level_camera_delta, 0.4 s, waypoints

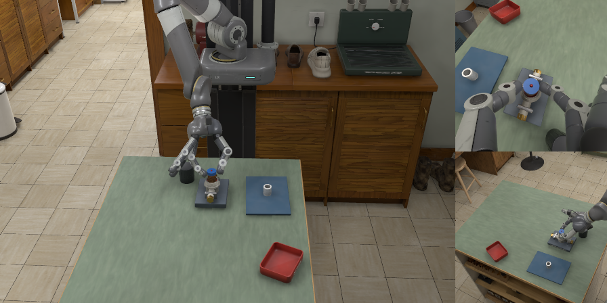R -70 894 1284, 15 70 -69, -98 0 -22, 30, tips 0 -28 175, 30 125 157, 0 25 178, -30 122 160. Camera 996, -1 54 84, 100 2 0

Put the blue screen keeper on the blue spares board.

R499499500500500500480t500505500i500500500m500493498r500502498
